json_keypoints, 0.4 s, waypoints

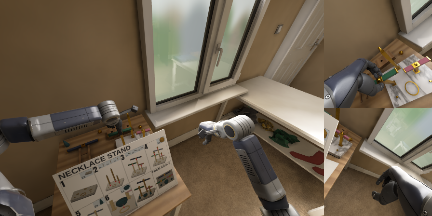R 504 -165 930, 0 0 -100, 95 30 0, 11, tips 15 29 124, 15 65 125, 6 43 74, -10 40 66, -22 39 60. L 539 266 915, -8 -4 -100, -86 -50 9, 18, tips 15 -30 124, 24 -63 126, 7 -64 125, -11 -43 56, -22 -42 51. Base. Head 4 39. Camera 119 7 1435, 77 6 -63, 7 -100 0
{"right": {"points": [504.9, -164.9, 1049.6, 489.8, -169.4, 929.6, 519.0, -160.1, 929.5], "thumb": [15.3, 28.6, 124.1], "index": [15.3, 65.3, 125.2], "middle": [6.3, 43.2, 74.3], "ring": [-10.1, 40.4, 65.9], "little": [-21.7, 39.2, 59.7]}, "left": {"points": [548.9, 271.0, 1034.1, 523.0, 256.3, 916.3, 556.0, 275.5, 912.9], "thumb": [14.5, -30.1, 124.3], "index": [23.9, -62.9, 125.5], "middle": [6.8, -64.2, 125.2], "ring": [-10.5, -42.5, 56.0], "little": [-22.0, -41.6, 51.3]}, "base": [0.0, 0.0, 0.000], "head": [0.075, 0.685]}

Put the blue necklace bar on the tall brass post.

{"right": {"points": [505.1, -164.9, 1049.5, 490.0, -169.4, 929.5, 519.2, -160.2, 929.4], "thumb": [15.4, 28.8, 124.2], "index": [15.6, 64.6, 125.1], "middle": [6.1, 43.4, 73.8], "little": [-21.0, 39.3, 59.1]}, "left": {"points": [548.9, 270.8, 1033.9, 520.3, 254.5, 916.4, 558.6, 276.8, 912.4], "thumb": [14.5, -26.9, 124.3], "index": [24.0, -66.6, 125.5], "middle": [6.7, -66.6, 125.1], "ring": [-10.5, -42.0, 62.6], "little": [-22.1, -40.3, 55.8]}}
